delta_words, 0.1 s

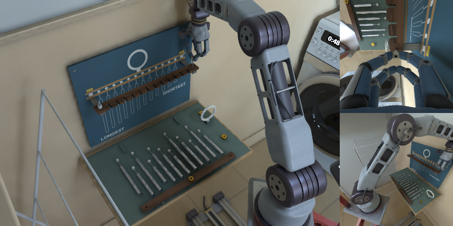R 104 796 1122, 0 100 1, -56 -1 83, 10, tips 18 -13 146, 18 12 146, -18 6 144, -18 -6 144. Base. Camera 1165, -1 71 70, 100 1 0

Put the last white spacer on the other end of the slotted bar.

R down 8 away 1 close 10t500510495i500484494m500491495r500509495 B500500500
